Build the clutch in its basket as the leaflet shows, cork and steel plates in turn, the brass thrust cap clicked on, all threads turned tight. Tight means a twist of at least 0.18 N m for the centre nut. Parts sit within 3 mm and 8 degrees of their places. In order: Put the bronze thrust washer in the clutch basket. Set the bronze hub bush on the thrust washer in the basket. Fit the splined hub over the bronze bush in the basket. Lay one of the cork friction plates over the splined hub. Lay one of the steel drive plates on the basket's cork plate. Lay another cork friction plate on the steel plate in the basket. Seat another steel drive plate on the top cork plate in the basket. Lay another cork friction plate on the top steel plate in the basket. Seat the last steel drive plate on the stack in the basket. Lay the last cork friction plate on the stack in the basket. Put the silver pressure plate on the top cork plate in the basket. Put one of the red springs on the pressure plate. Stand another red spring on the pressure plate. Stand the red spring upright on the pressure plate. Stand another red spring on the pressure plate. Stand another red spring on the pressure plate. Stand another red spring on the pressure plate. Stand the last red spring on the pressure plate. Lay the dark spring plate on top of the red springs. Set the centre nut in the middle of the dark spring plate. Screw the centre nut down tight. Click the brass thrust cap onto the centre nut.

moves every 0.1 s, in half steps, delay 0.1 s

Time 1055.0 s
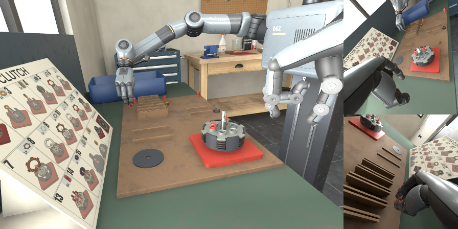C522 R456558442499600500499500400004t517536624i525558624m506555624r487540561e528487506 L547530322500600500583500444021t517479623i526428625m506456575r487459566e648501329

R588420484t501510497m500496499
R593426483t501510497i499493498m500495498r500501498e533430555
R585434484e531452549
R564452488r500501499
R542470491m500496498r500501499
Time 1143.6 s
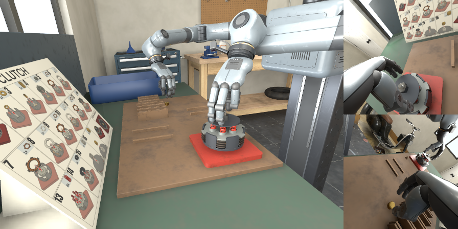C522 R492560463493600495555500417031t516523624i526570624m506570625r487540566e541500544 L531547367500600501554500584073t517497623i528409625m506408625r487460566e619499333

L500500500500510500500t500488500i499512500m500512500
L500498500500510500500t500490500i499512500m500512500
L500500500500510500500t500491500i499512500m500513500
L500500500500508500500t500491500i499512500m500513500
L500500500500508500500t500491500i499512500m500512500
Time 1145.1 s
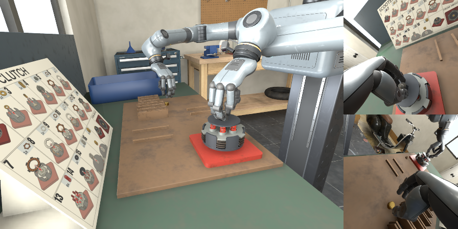C522 R492560462493600495555500417031t516523624i526570624m506570625r487540566e541500544 L531547367500600500574500567015t518470623i525438624m506440624r487460561e626497331

L500500503502510501500t502472488i499517493m500514493r500499497
L500500503500512500500i499517494
L500500503500520500500r500499498
L500500503500532500500
L500500503501538498500
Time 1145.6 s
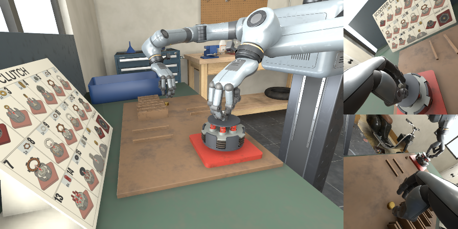C522 R492560462493600495555500417031t516523624i526570624m506570625r487540566e541500544 L531547367500600500582500558014t518470622i525438625m506440624r487459558e629497331

L500500503501538498500t501472489r500499499
L500500503502538501500
L499500504502540501500t499473489m500513494e524486498
L499500504500532500500
L501500506500520500500t498474490m500511494
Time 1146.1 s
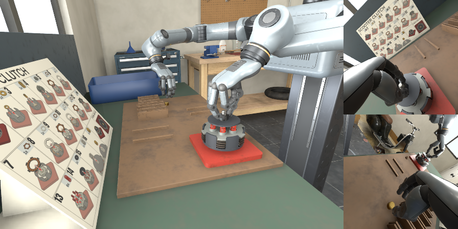C522 R492560462493600495556500417031t516523624i526570624m506570625r487540566e541500544 L532547367500600500596500526014t520470622i525437625m506441624r486458556e636494330

L501500506500516500500t497475490
L501500506501516498500t497476491i499517493m500510495
L501500506503514500500
L501500506502514501500
L500500507500514500500
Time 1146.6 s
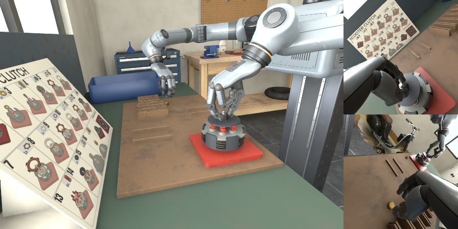C522 R492560462493600495555500417031t516523624i526570624m506570625r487540566e541500544 L532547366500600500599500512014t520470622i525437625m506441624r486458556e638493329

L500500507500514500500t496474490i498519493m500511495
L500500507501516498500
L500500507501516498500t496473489i498520493m500511494
L500500503500496500500
hold
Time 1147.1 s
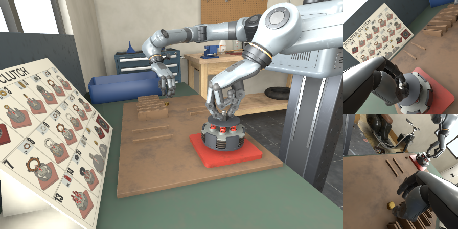C522 R492560462493600495555500417031t516523624i526570624m506570625r487540566e541500544 L531547366500600500600500500014t520470622i525437625m506442624r486458556e639492329

hold
hold
hold
R499516502 Lt496474490m500510495
R499530502
R500536500 L499500502500502500500t495476491i499519493
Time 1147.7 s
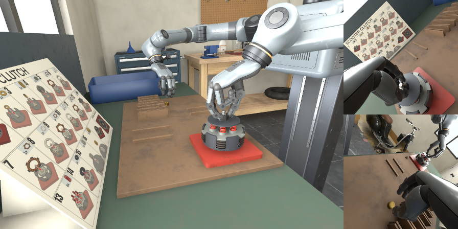C522 R492561463493600495555500417031t516523624i526570624m506570625r487540566e541501544 L532547366500600500600500505014t519469622i525437625m506442624r486458556e639492329

R498534499500500500500
R497530500
R499524502
R502514501 Lt496477491i499518493m500509495
hold
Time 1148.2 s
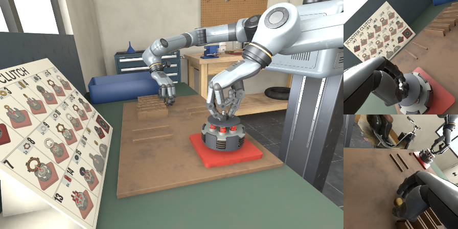C522 R492570462494600495555500417031t516523624i526570624m506570625r487540566e541504543 L532547366500600500600500505014t517470623i525437625m506442624r486458556e639492329

hold
Rt501508500i500496501m500494500 Lt497488497i499509498m500505498
Rt501513500i499490501m500489500 Lt500499500i500500501m500500501
Ri499489500m500488500 Lt500501500i500499500m500499500
Rt500506499i499492499m500494499 Lt500501499i500499499m500498499
Rm500498499 Lt500502500i500499499m500498499
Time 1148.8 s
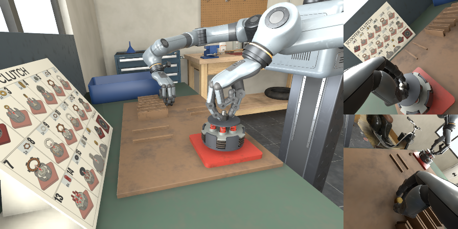C522 R492569462494600495555499417016t517532624i525566626m506562625r487540566e541504543 L532547366500600500600500505017t518471623i525435626m506440625r486458556e639492329

Rt500510496i499491497m500496497r500500498 Lt500503500i500498500m500498500
Rt501517494i499488496m500492496r500500497 Lt499509501i501492500m500488500r500501504
Rt501518494i499488496m500490496 L499500502t499507501i501494500m500487500r500502506
Ri499490497m500490496r500500497 Lt500503501m500491500r500502508
Rt501516495r500500497 Lm500498500
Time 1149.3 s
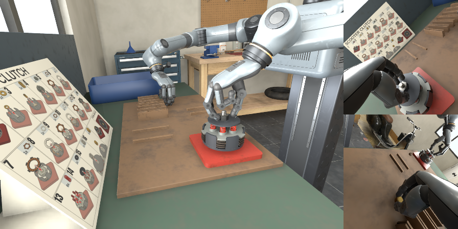C522 R492570462494600495555499417011t517535623i525563625m506562625r487540564e541505543 L532547367500600500600500504033t517479623i526428625m506429625r487459560e639492329

R498492503 L499488502t500499500r500500504
R499468502r500500497 L499464502i500501500m500501500
R508448476t501513495i499493498m500491496 L504448485500506500500m500501500
R526446439t501511497i500495499m500492497r500501497e486480482 L513442460500516500500r500500501
R541456410 L524452428500528500500
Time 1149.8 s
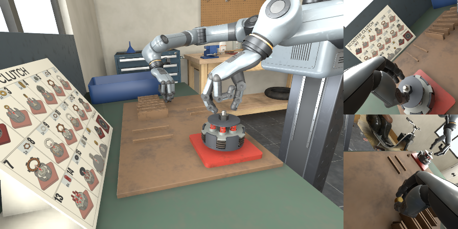C522 R492564461494600495555499417011t517534623i525562625m506562625r487540560e541503543 L531540366500600500600500502034t517478624i526428625m506427625r487460566e640489330

R546466394r500501498 L532470401500540500500
R546472390t501512496m500493497r500501499 L535484388500546500500
R546474390 L532486386500546500500
R545474391t501513496m500492497r500501499e471498435 L531486393501546498500
R545474391t501512496m500493497e474494432 L529488402501544498500
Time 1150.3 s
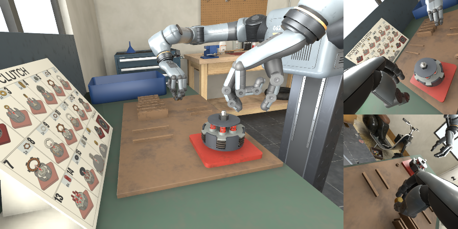C522 R505554434494600496556500417011t517534623i525562625m506561625r487542557e534502532 L540532340499600499595501468034t517478624i526428625m506428625r487460567e652483331

R547472392t501513496i500494498m500492497e475496423 L525490418500536500500
R547472392t501515495i499493498m500491496e479494419 L518494443500524500500
R547472392t502517494i499492497m500490495 L510496470500514500500e487500498
R547474392 L504498488
R545472391
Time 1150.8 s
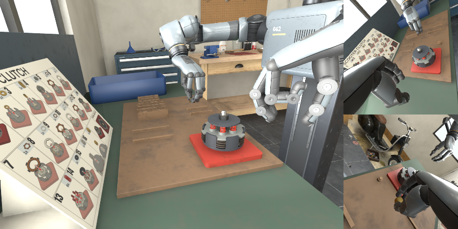C522 R517547404494600496556501417011t517534623i525562625m506561624r486542556e528500510 L546530322498600500582502443034t517478624i526428625m506428625r487460567e650484331

R545474391
R545472391
R544474395
R536484417
R522502449e514494452
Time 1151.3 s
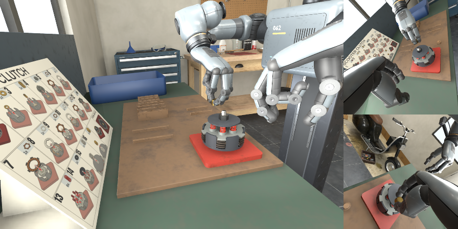C522 R530540375494600497556501417011t517534623i525561624m506561624r486542556e530498483 L546530321498600500582501443034t517478624i526428625m506428625r487460567e650484331

R510512477
Rt501514496i500494499m500492497
Rt500511496i500496499m500493497
hold
hold
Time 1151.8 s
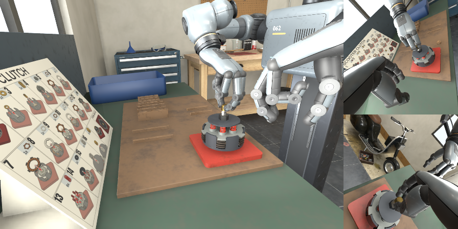C522 R533541368493600496555500417011t517534623i525562625m506561624r486542556e532497477 L546530322498600500582501443034t517478624i526428625m506428625r487460567e650484331

R497500500498500499500
R493502502496500495500
R492506504
R496510502500500497500
R500510500
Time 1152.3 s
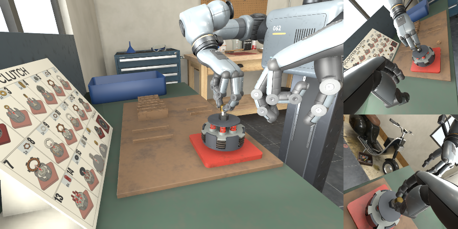C522 R533542368496600494555498417011t517533623i525562625m506561624r486543556e532499478 L546530322498600500582501443034t517478624i526428625m506428625r487460567e650484331

R502510501
R500510500
hold
Rt501513496i500495499
R500500500t501515496m500492497
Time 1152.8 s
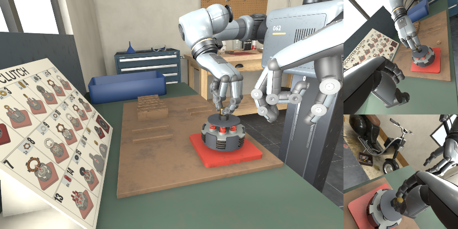C522 R533544368496600494555497417011t517533623i525562625m506561624r486542556e532500478 L546530322498600500582501443034t517478624i526428625m506428625r487460567e650484331

Ri500494498
hold
Rm500491496
hold
hold
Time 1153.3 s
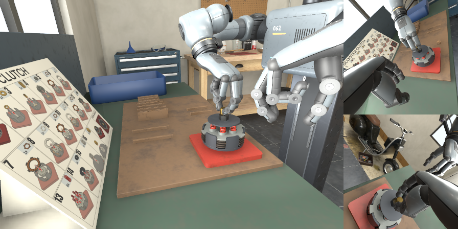C522 R533544368496600494555498417011t517534623i525561625m506561624r486542556e532500478 L546530322498600500582501443034t517478624i526428625m506428625r487460567e650484331

R500502500t502520493i499492498m500489495
R500506500t502522491i499491497m500488494
R500508500t503524491i499490497m500487494
R500512500t503526489i499488496m500485493
R500514500t503529487i499486495m500484492
R500516500t504530486m500483492
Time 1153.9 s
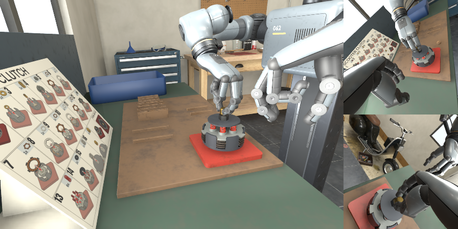C522 R533544368496600494555497417010t517534623i525561625m506561624r486542556e532500478 L546530322498600500582501443034t517478624i526428625m506428625r487460567e650484331

R498518499
hold
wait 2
R498506499
R498498499
R498496499
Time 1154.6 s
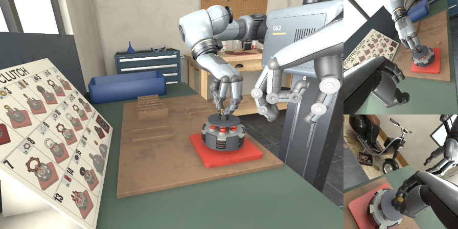C522 R533544368496600494555497417010t517535623i525561625m506561624r486542556e532500478 L546530322498600500582501443034t517478624i526428625m506428625r487460567e650484331

R498496499501500498500
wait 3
Rt501516494i500493497m500491496
Rt499500500i500499500m500499500
Rt500499500i500501500m500501500
R500496500t500499500i500502500m500502500
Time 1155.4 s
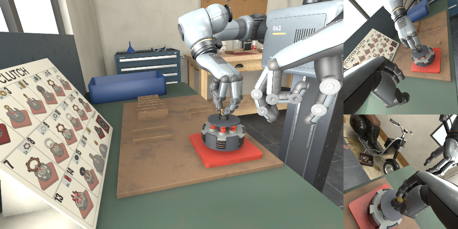C522 R533544368497600495556498417013t517533623i525562625m506562625r486542556e532500477 L546530321498600500582501443034t517478624i526428625m506428625r487460567e650484331

R500498500t500499500i500502500m500502500
Rt500498500i500502500m500502500
Rt500493500i501505500m500505500r500499504
Rm500504500r500498506
Rt500496500i500503500r500497507
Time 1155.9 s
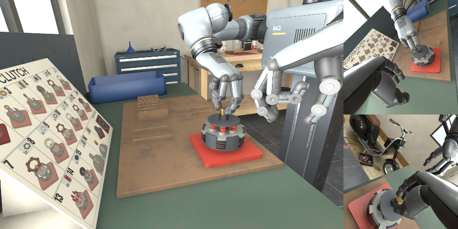C522 R533543368497600495556498417022t517528623i525567625m506566625r487542558e532500477 L546530321498600500582501443034t517478624i526428625m506428625r487460567e650484331

Rr500499506
R500490500r500500504
R500470500
R495456516r500500501
R484454541r500500501
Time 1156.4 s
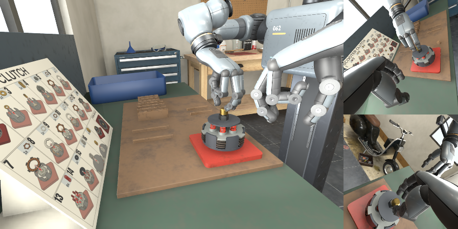C522 R533539368497600495556498417026t517525623i525569625m506568625r487540566e532499477 L546530321498600500582501443034t517478624i526428625m506428625r487460567e650484331

R474462568e482482559
R466474587
R463484592
R466488587
R472490569
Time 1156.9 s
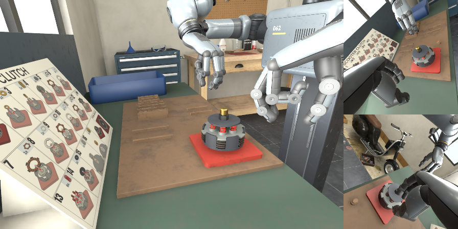C522 R524531388496600494555497417026t517525623i525569625m506568625r487540567e528496494 L546530322498600500582501443034t517478624i526428625m506428625r487460567e650484331

R480492550
R488496529e500490523
R496498512e500492507
hold
hold
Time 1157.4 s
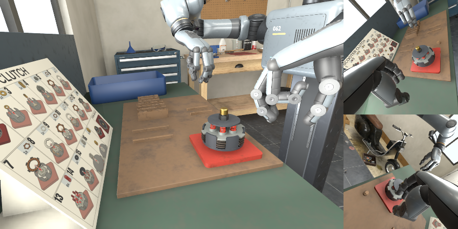C522 R520530398497600495555497417026t517525623i525569625m506568625r487540567e527495504 L546530322498600500582501443034t517478624i526428625m506428625r487460567e650484331

hold
hold
hold
hold
hold
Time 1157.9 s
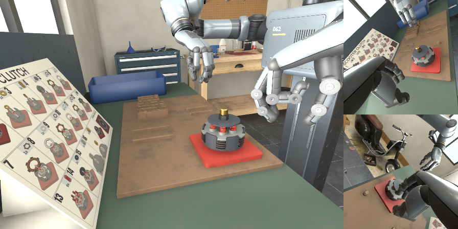C522 R520530398497600495556498417026t517525623i525569625m506568625r487540567e527495504 L546530322498600500582501443034t517478624i526428625m506428625r487460567e650485331

hold
hold
hold
hold
hold
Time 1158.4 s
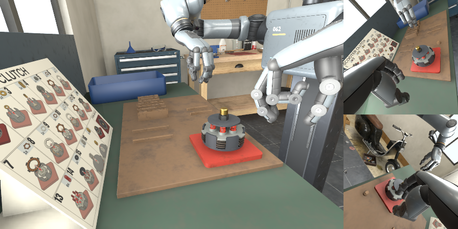C522 R520530397497600495556498417026t517525623i525569625m506568625r487540567e527495504 L546530321498600500582501443034t517478624i526428625m506428625r487460567e650485331

done
